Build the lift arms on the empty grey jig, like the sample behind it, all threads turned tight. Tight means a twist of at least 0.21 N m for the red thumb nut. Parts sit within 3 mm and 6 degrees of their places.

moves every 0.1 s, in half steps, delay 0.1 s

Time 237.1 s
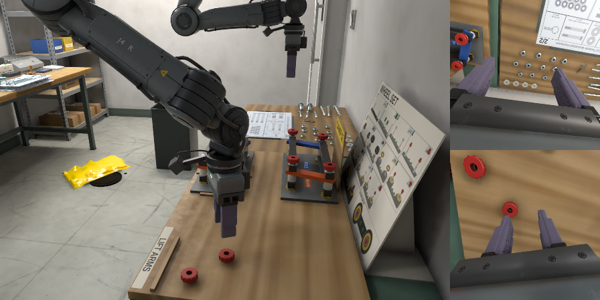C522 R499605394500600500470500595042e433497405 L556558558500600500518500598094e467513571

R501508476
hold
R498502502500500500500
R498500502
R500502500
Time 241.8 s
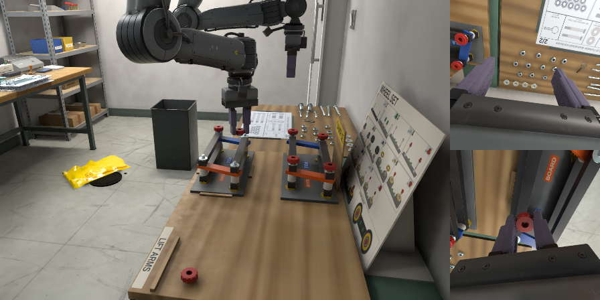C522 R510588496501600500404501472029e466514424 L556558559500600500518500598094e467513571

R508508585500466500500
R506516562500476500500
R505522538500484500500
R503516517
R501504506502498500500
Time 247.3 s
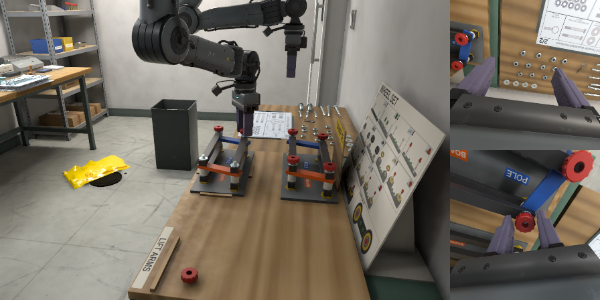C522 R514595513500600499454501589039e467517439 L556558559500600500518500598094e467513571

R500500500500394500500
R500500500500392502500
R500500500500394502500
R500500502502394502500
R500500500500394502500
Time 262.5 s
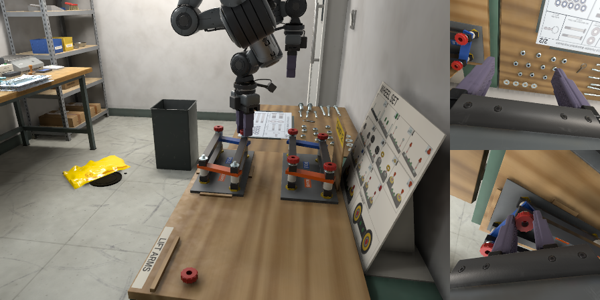C522 R514596513500600499549499413029e511507439 L556558559500600500518500598094e467513571

R500500500
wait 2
R500500500500534500500e472512495
R500500502500570500500
R500500502500590498500
R500500500500600500500
R500500500502604500500
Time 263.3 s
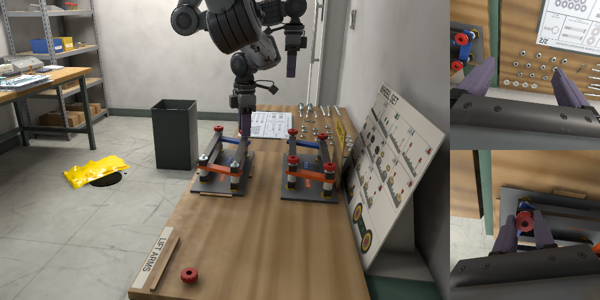C522 R514596513500600499507499400029e503511438 L556558559500600500518500598094e467513571

R500500500500606498500
R500500500500606500500
R500500500500604500500
R500500500500604500500
R500500500500606500500
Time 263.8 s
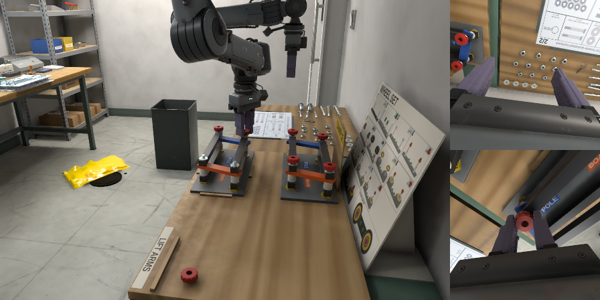C522 R514596513500600500420500440029e485515437 L556558559500600500518500598094e467513571

R500500498500606500500
R500500498500604500500
R500500498500606500500
R500500500498606500500
R498500500498604500500
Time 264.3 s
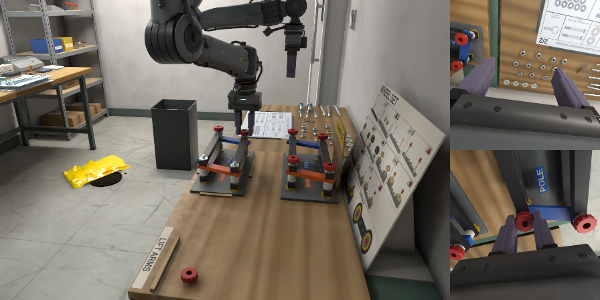C522 R514596513500600500407500536029e473517437 L556558559500600500518500598094e467513571

R498500498500604500500
R498500498500606500500
R498500500500606500500
R498500500498606502500
R498500500498606502500
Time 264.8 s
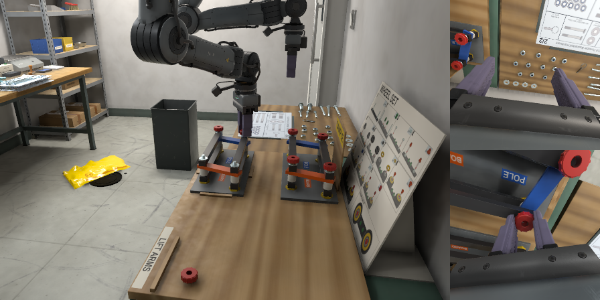C522 R514596513501600501480500598029e465517440 L556558559500600500518500598094e467513571

R498500500498604500500
R498500500500604500500
R498500500500604500500
R498500502498604502500
R500500502500606502500
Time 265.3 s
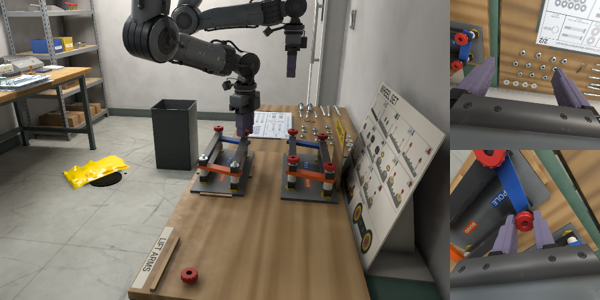C522 R514596513501600500572499569029e460516448 L556558559500600500518500598094e467513571

R498500502500606500500e480492551
R498500502500604500500
R500500502500600500510
R500500502500574502500
R500500502500538502500e496494522
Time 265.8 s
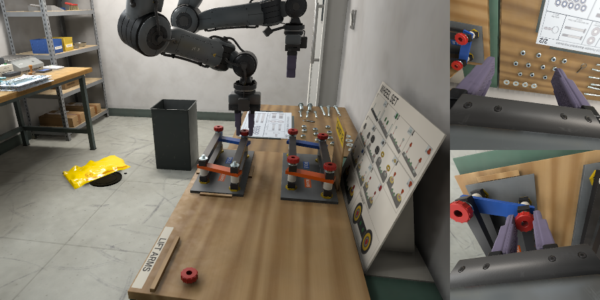C522 R514596513501600500597499477029e453513463 L556558559500600500518500598094e467513571

R502498502500486500500
R504498501500440498500
R502500500500412500500
R500500500500400500500
R502500500500396500500
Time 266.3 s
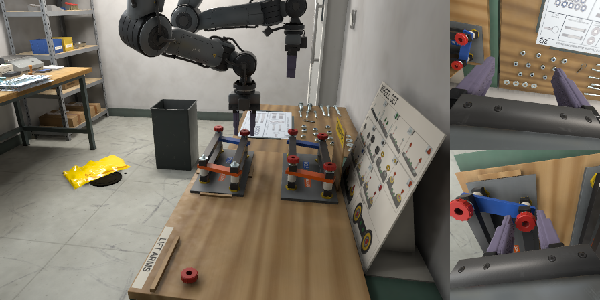C522 R514596513500600499600500500039e455514459 L556558559500600500518500598094e467513571

R500500500500394502500
R500498502502394502500
R500498500502396500500
R500500500502396500500
R500502500500396500500
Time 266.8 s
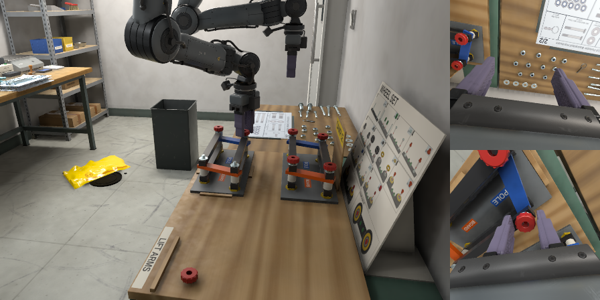C522 R514596513500600500554500584039e462517446 L556558559500600500518500598094e467513571

R502500500500396500500
R500500500500396502500
R500500500500396502500
R500500502502398502500
R500500502502396500500
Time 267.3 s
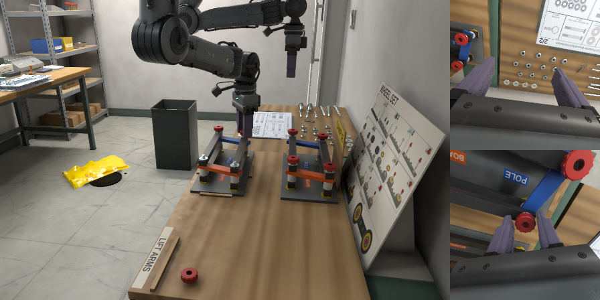C522 R514596513500600499458501591039e467517440 L556558559500600500518500598094e467513571

R500500500500396500500
R500500498500396500500
R500500500500396502500e538498495
R500500500500396502500
R502498502500396500500
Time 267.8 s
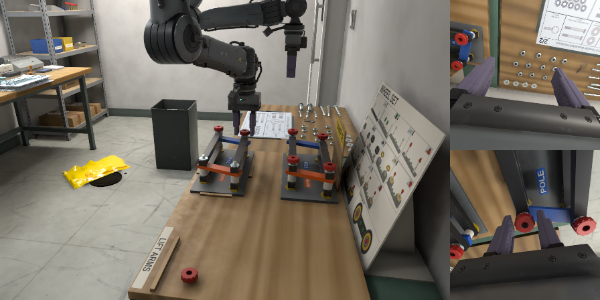C522 R514596513500600500401500514039e475517437 L556558559500600500518500598094e467513571

R500500502500396500500
R500500500500396502500
R500500500500396502500
R500500500500396502500
R500500500500396500500
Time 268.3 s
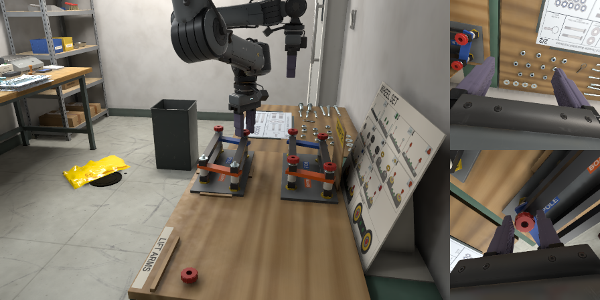C522 R514596513500600500435500424039e489515436 L556558559500600500518500598094e467513571

R500500500500396500500
R500500500500396502500
R500500502500396502500
R500500502500396500500
R500500498500402500482e553474512
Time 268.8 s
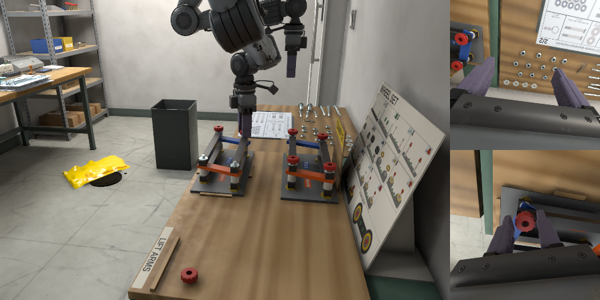C522 R514596513500600500529500404039e508508438 L556558559500600500518500598094e467513571

R500500498500428502500
R500500500500456502500
R500500502500480500500
hold
hold
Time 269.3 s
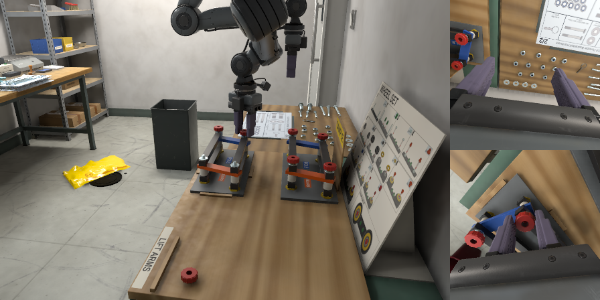C522 R514596513500600500577500436029e517504440 L556558559500600500518500598094e467513571

hold
hold
R500500500500500500490
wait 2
R500500500500534500500
R500500500500568500500
R500500500500588500500
R500500500500598500500
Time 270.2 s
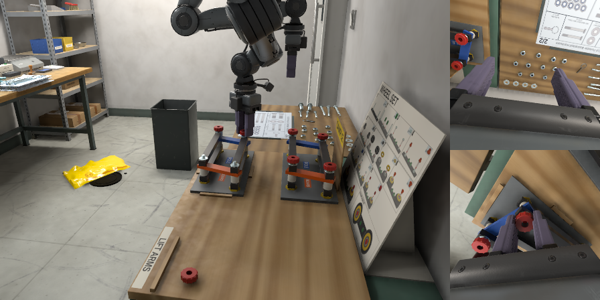C522 R514596513500600500559500419028e513506439 L556558559500600500518500598094e467513571

R500500500500602500500
R500500500500602500500
R500500500500600500500e427524496
R500500500500600500500
R500500500500602500500
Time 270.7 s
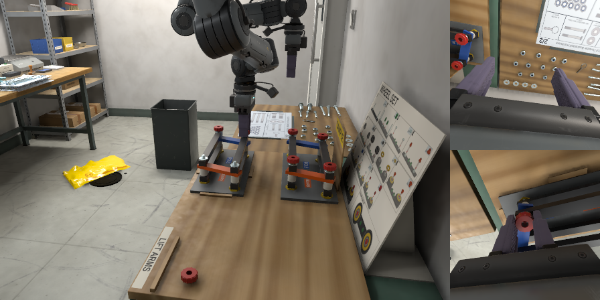C522 R514596513500600500468500405028e496513437 L556558559500600500518500598094e467513571

R500500500500602500500
R500500500500600500500
R500500500500600500500
R498500500500602500500
R498500500500602500500
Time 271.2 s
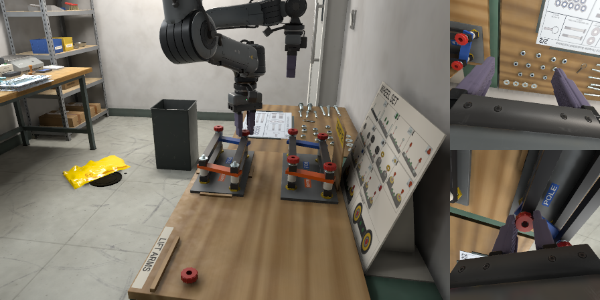C522 R514596513500600500404500473028e480516436 L556558559500600500518500598094e467513571

R498500500500600500500
R500500500500600502500
R500500500500602502500
R498500500500602500500
R498500500500600500500
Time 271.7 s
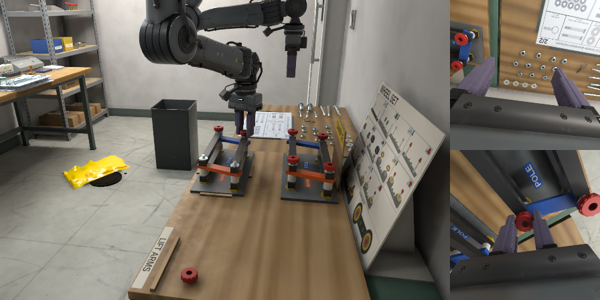C522 R515596513500600500424500564028e470517438 L556558559500600500518500598094e467513571

R498500500500600500500
R498500500500602500500
R498500500500602500500
R498500500500600500500
R498500500500600500500
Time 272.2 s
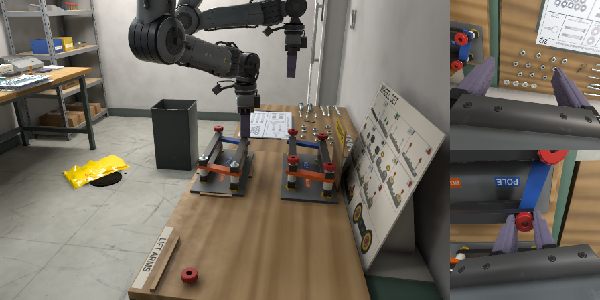C522 R515596513500600500510500600028e464517442 L556558559500600500518500598094e467513571

R498500500500592500500
R498500500500582500500
R498500500500576500500
R498500500500572500500e487498524
R498500500500564500500
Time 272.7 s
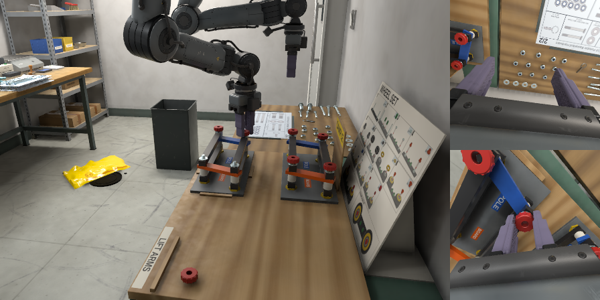C522 R514596513500600500580500560028e459516450 L556557559500600500518500598094e467513571

R500500498500558500490
R498500500500548500500
R498500502498536500500
R498500500498520500500
hold
